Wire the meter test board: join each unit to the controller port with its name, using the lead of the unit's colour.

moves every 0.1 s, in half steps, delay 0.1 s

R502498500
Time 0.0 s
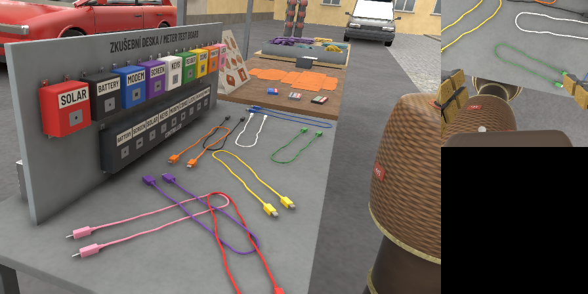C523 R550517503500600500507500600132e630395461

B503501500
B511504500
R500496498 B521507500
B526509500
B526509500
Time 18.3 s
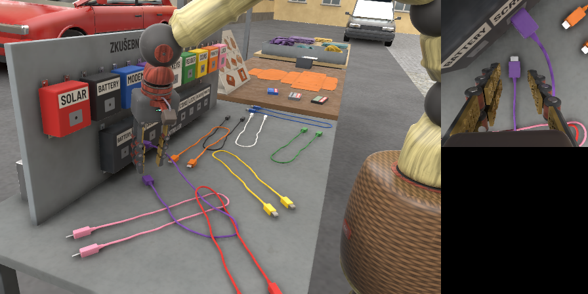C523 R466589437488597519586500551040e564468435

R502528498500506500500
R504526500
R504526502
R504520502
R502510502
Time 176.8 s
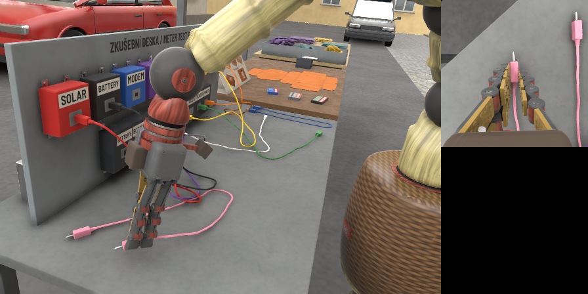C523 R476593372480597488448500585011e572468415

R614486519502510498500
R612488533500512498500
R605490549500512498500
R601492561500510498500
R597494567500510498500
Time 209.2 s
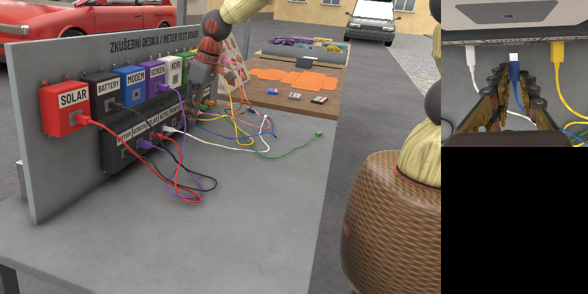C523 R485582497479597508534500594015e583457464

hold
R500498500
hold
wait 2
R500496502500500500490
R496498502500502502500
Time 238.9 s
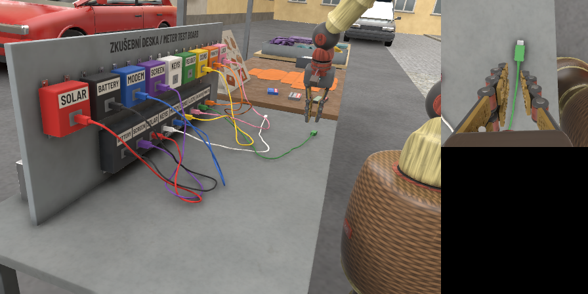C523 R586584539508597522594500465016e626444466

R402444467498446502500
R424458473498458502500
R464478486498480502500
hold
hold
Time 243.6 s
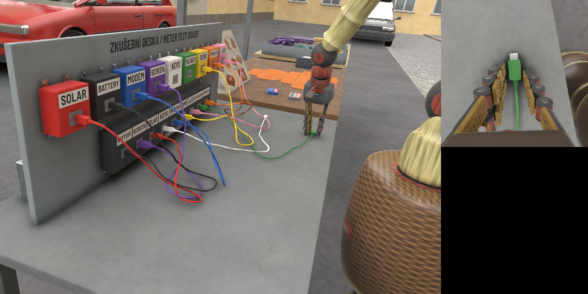C523 R593600546511597520585501448025e621451477

hold
hold
hold
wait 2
R504478496
R500456496498496500500
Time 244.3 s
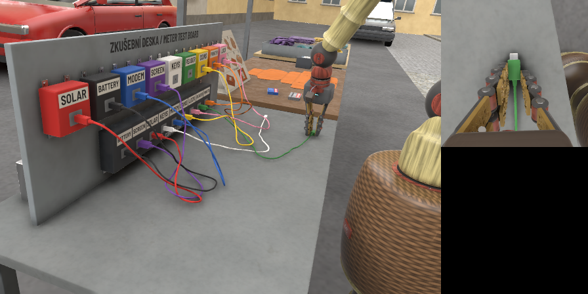C523 R593600546511597520585501448017e621451478

R480436492500486500500
R458432484500476500500
R434430473500464500500
R420436461498454500500
R412442457498448500500
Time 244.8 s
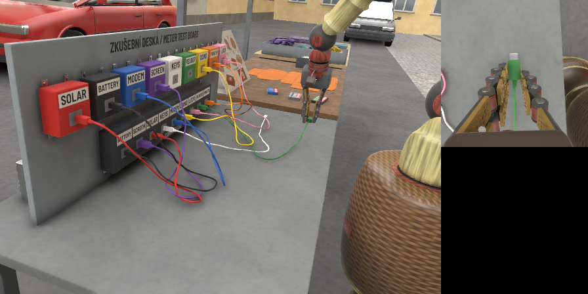C523 R585585542508597522593500463017e624445468

R408444455498446502500
R408446457498446502500
R406446459498446502500
R404448461498444502500
R402450463498442502500
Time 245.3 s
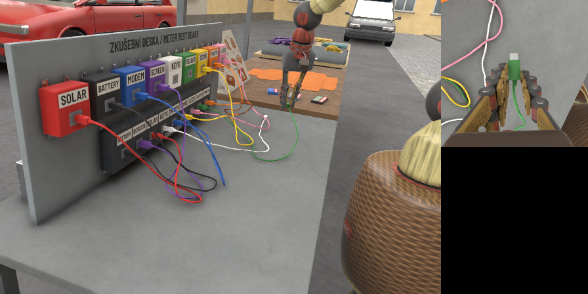C523 R561571531498597523599500511017e624441460

R402452465498442502500
R400454469498444502500
R398456471498444502500
R394458475500444502500
R394460479500444502500
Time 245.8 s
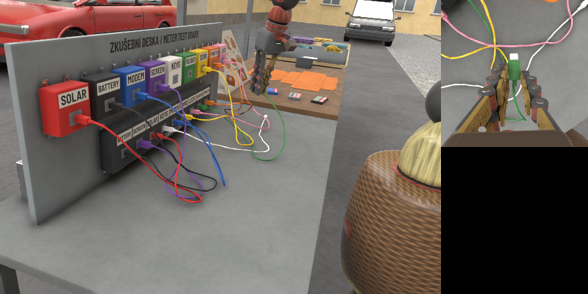C523 R534559523487598518581500559017e619440460

R392464483498446502500
R394468489498450502500
R400474493498456502500
R414484499500464504500
R432492505500476504500
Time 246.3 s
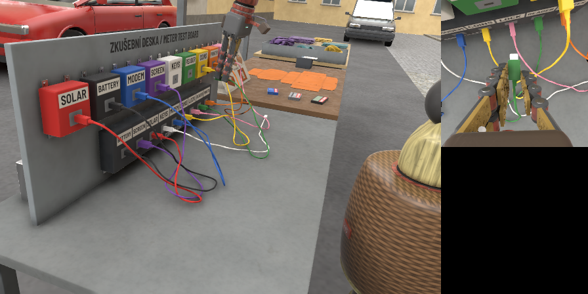C523 R506550519481598509545500589017e604443465

R454496507500488502500
R472498508500496502500
R488500504
hold
hold
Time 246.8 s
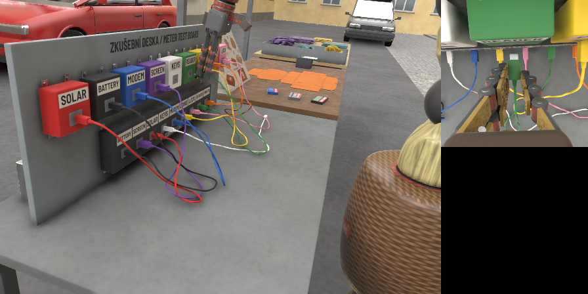C523 R494550521479597507535501594017e596447469

hold
R502498498500500500490
R498496500
R492496502
R490496502
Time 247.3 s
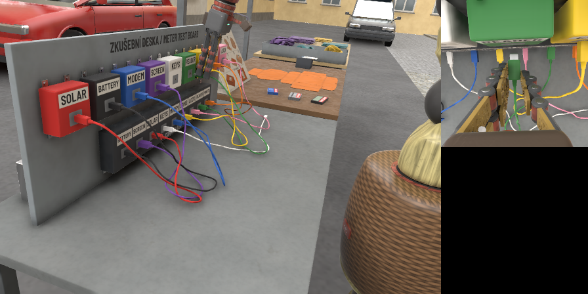C523 R494550521478597507535501594017e596447469

R492498500
R492494502
R492494502
R492496502
R492498502
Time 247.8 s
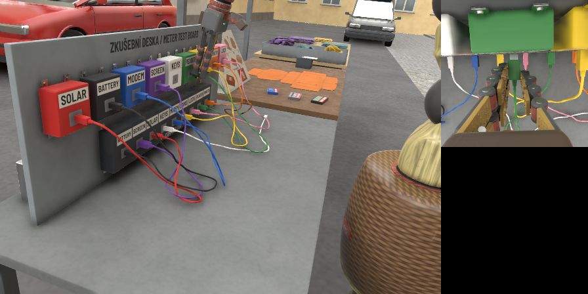C523 R491550522479597507535501594017e593449470

R490496502
R488496504
R484496504502498502500
R482498506
R480498506
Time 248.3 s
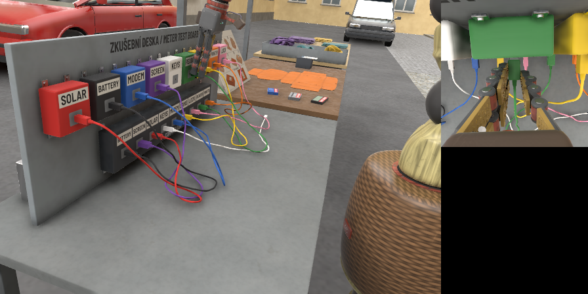C523 R489550522480598506534501594016e591450471

R480498506
hold
R488498504
R492498502
R498498500
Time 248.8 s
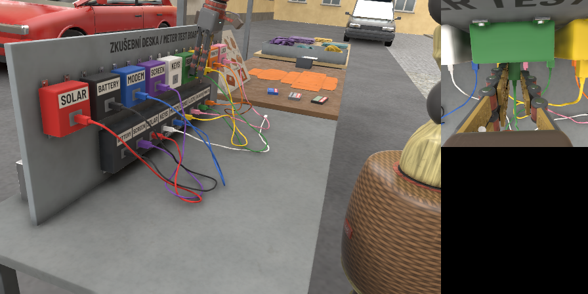C523 R488550523480598506534501594016e590451472

R502496498
R504496498
R504496498500500502500
hold
hold
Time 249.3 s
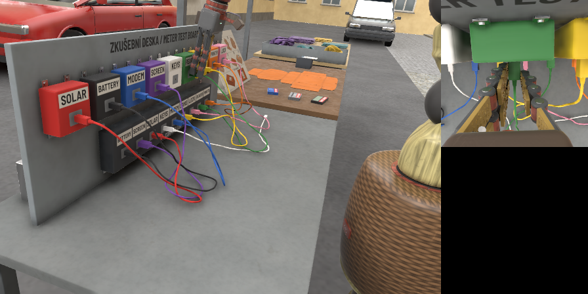C523 R488550523479597507534501594016e592450471

R504496498500500500523
hold
hold
hold
hold
R502496498
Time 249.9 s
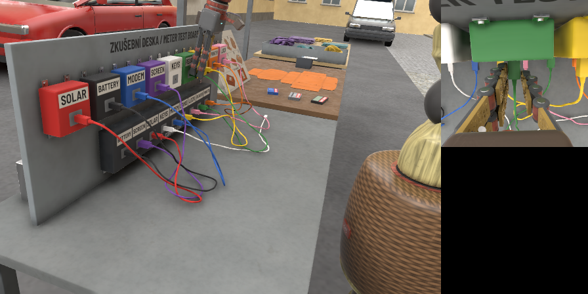C523 R489550523479597507534501594023e592450471

hold
hold
R504488496
R510470496
R524456504500508500500
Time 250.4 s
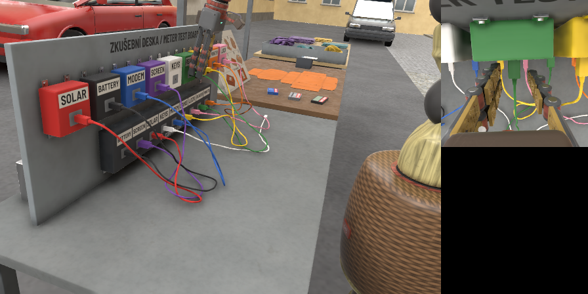C523 R489549522479597507534501594040e592449471

R544456520500522500500
R566468541500536500500
R587488557500546500500
R599504567500552500500
R603512567502552498500
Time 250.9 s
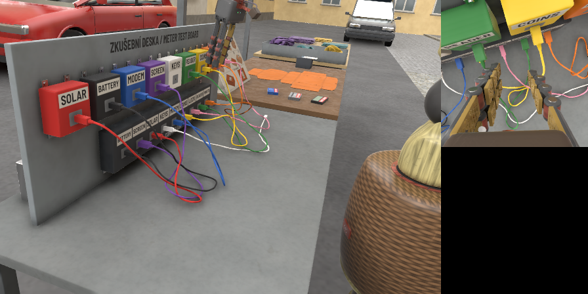C523 R505542532481597512560502580040e602444470

R601516567502550498500
R599522565500550498500
R599530567500550498500
R593538569502552498500
R587548569502552498500
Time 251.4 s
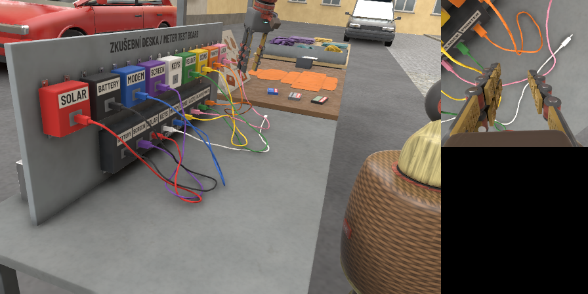C523 R532549551489597519590502544040e611443472

R579560569502552498500
R569570569502552498500
R557580569502552498500
R543586564502548498500
R529586556502540498500
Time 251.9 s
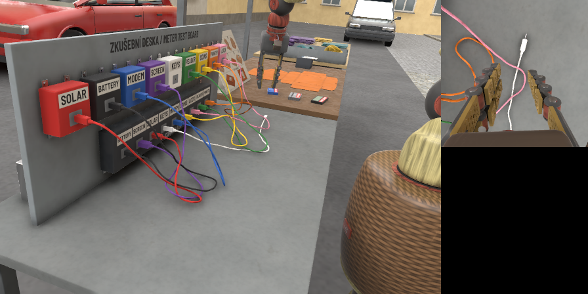C523 R550568570500598522600501498040e610448483

R518580542502532500500
R510568528502524500500
R504552518502516500500
R502536508502510500500
R502522502
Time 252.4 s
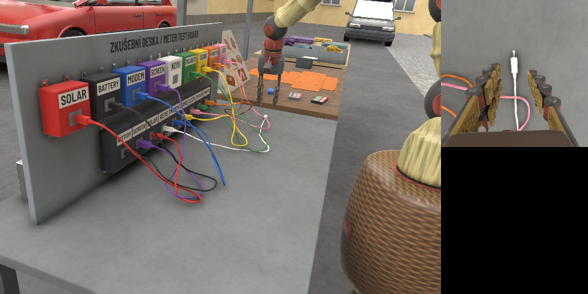C523 R554587579506598521596500474040e602458496

hold
R500498498
hold
hold
R500510498500502500479
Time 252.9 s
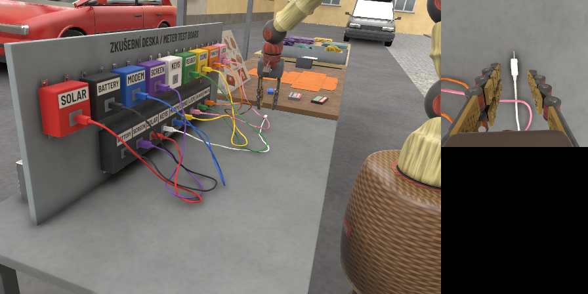C523 R554589579506597522596500473040e601460497

R502524498
R502532498500502500500
R502528498
R502528496500502500500
R502528496
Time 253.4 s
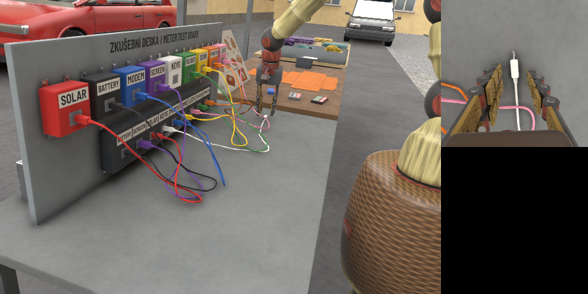C523 R553596580507597521596500471034e600463499

R502520498
R502508498
R502500498
hold
hold
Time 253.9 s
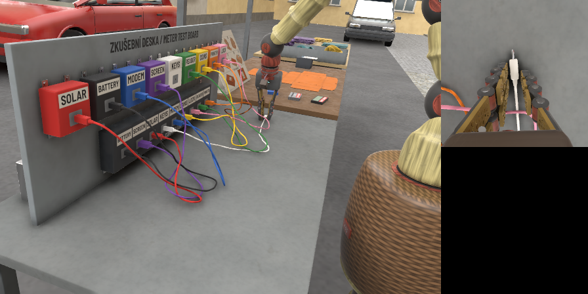C523 R554600579507597521596500471018e598465501

R502502498500500500490
hold
hold
hold
hold
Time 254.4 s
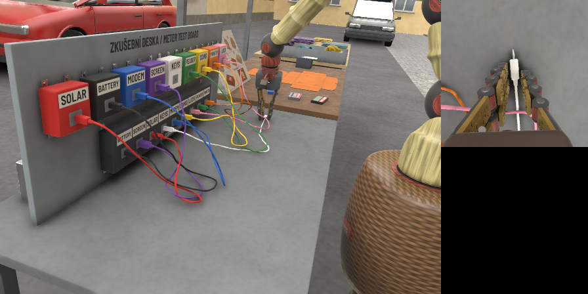C523 R553600579506598521596500471017e598465501

R504500498
hold
hold
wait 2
R514488488500498500500
R528476478500494500500
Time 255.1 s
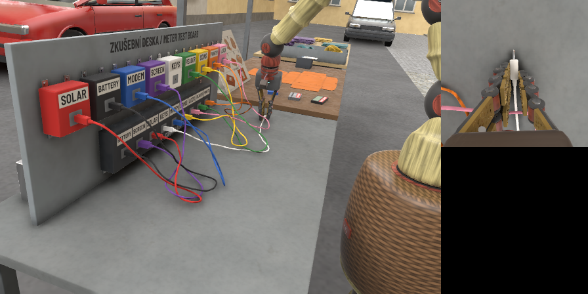C523 R553600580506597521596500471011e598465501

R550468463502486500500
R567470447500480500500
R569474425500474500500
R559476411500472500500
R541478394498472498500
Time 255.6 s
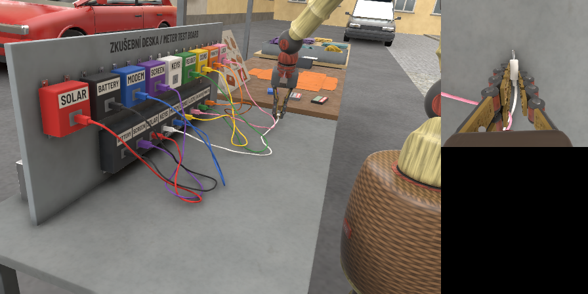C523 R566594568503597523599501485011e609455490

R521478388498472498500
R505482384498472498500
R497484382498472500500
R491482382498472500500
R489480382498472500500
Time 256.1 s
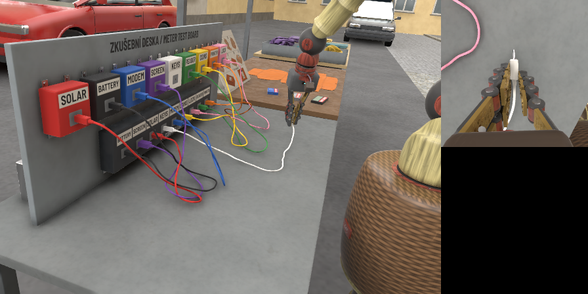C523 R571590538497597523599500511011e620445470

R483474386498472500500
R475470388496472500500
R465464392496472500500
R457458398498472500500
R451452401498474500500
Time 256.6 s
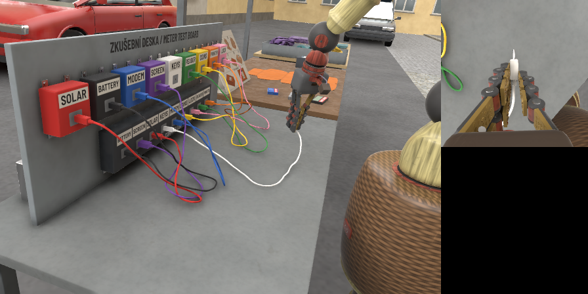C523 R566583508492597522593500536011e631440453

R447450403496474500500
R441448409496472500500
R435446417496470500500
R421444435496468502500
R406444459496468502500
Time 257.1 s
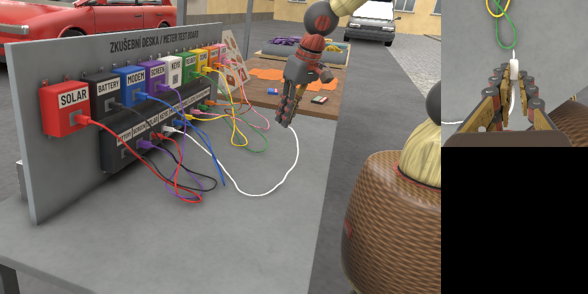C523 R551571484487597519581499559011e637438446

R396444489496470500500
R392448513496470500500
R394452529498472502500
R396454535500472502500
R398458537500472502500
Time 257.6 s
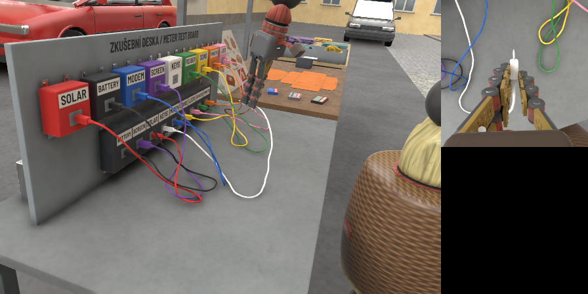C523 R524557481483598513562500579011e624437449

R396464537500472502500
R398474539500474502500
R404484541500476502500
R420492535500482502500
R436496527500488502500
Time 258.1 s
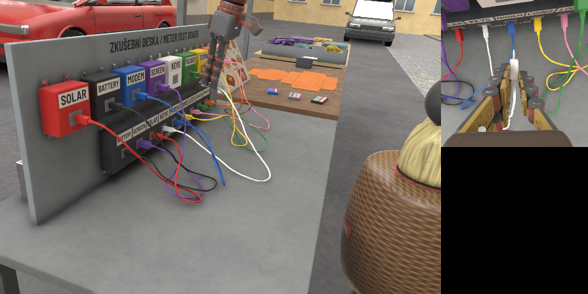C523 R497550492481598508540500592011e603442457

R456498520500494504500
R472500512
R490500504
hold
R502496498
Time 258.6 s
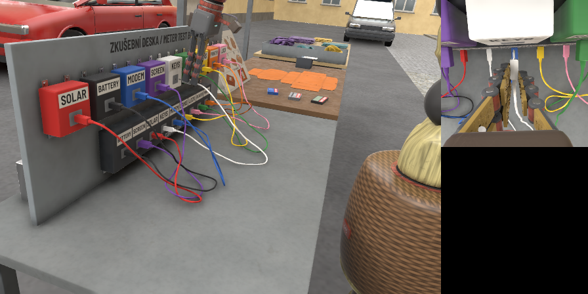C523 R485550497479598507535501594011e594446461

hold
R500498500502498500494
R498498500502500500494
R496496502500502500494
R494494502
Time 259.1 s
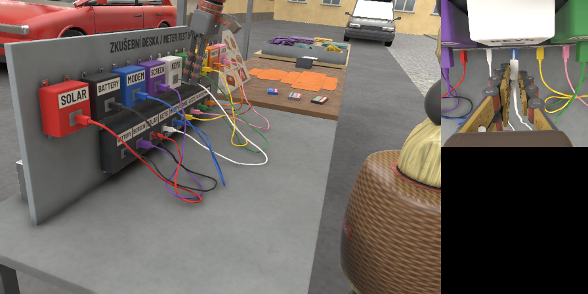C523 R485550497479597508535500594011e593446461

R492496504
R492498504
R492496504
R492494504
R490494504
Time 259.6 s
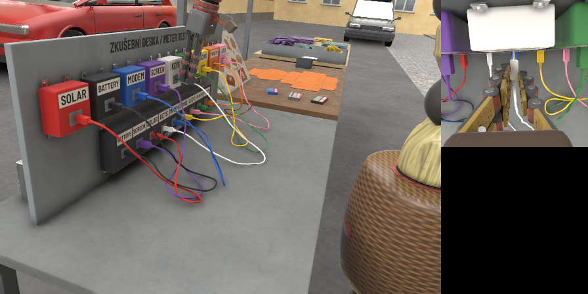C523 R483550497480598507535500594010e591448461

R488494506
R488494506
R488494506
R484494508
R480494508
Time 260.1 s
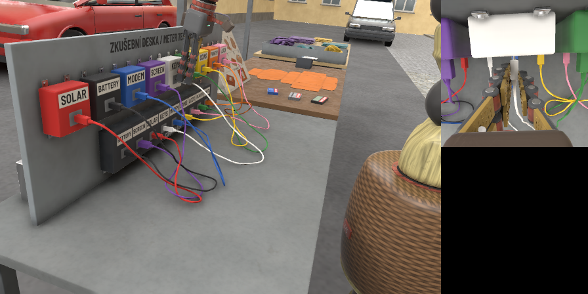C523 R481550498481598507535500594010e588449462

R480494508
R480496508
hold
R492496504
R496496502
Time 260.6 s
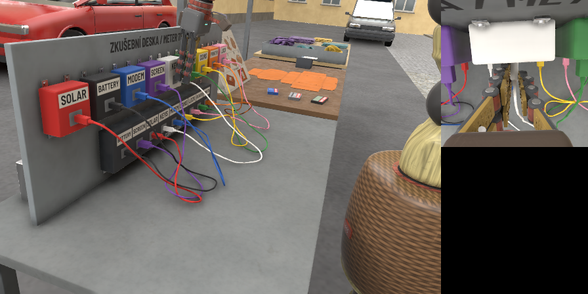C523 R480550499481598507535500594010e586450463

R502496500
R504496500
R506496500
hold
hold
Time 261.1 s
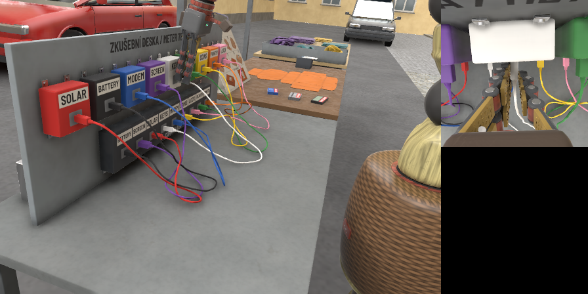C523 R480550499480598507535500594010e588449462

R504494498500500502529
hold
hold
hold
hold
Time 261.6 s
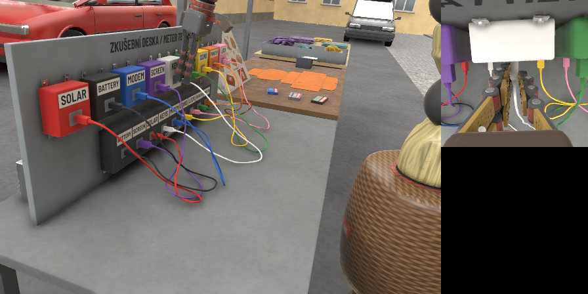C523 R480550499479597507535501594011e589449462

hold
hold
hold
hold
hold
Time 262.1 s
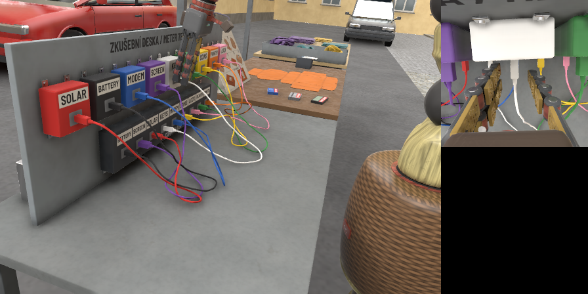C523 R480550498479597507535501594040e589448462

R506490500
R508474498
R520458492
R536450486
R560454479
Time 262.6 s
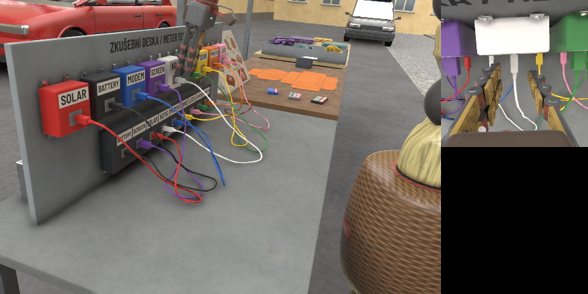C523 R483544497478597507535501594040e592447461

R580462471
R594468467
R598466467
R594464469
R586466469
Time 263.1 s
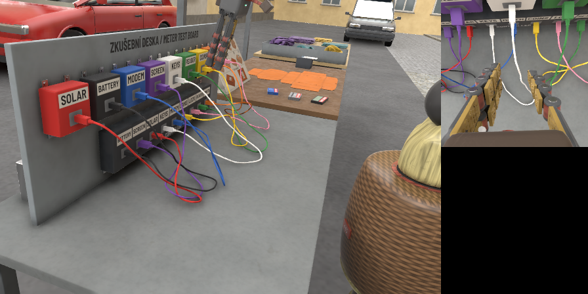C523 R505535490477597507535501594040e613438454

R574472473
R562480477
R548486483
R534490488
R520492494
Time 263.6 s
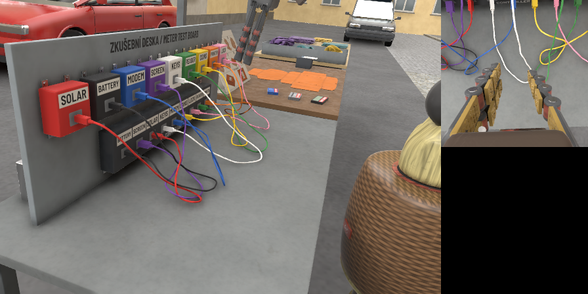C523 R522530483478597507535501594040e632434448

R510496498
hold
hold
hold
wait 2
R504498502
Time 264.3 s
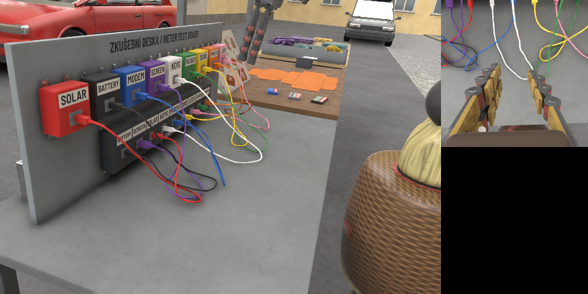C523 R523529482479597507535501594040e634434447

hold
R504496502
hold
hold
hold
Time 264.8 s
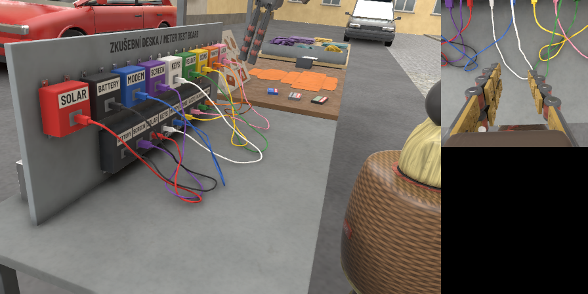C523 R524529483479597507535501594040e635434447

R502498500
hold
hold
hold
hold
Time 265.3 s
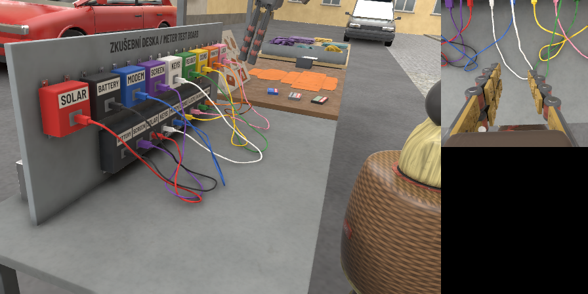C523 R524529483479597507535501594040e634434447

hold
hold
hold
hold
hold
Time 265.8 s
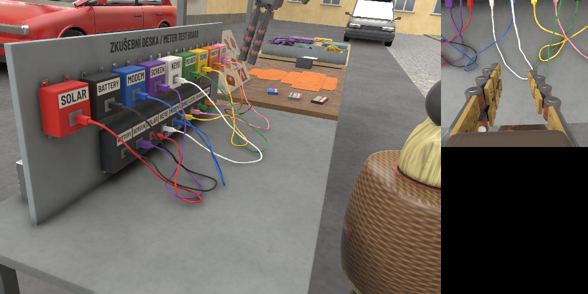C523 R524529483479597507535501594040e634434447

done
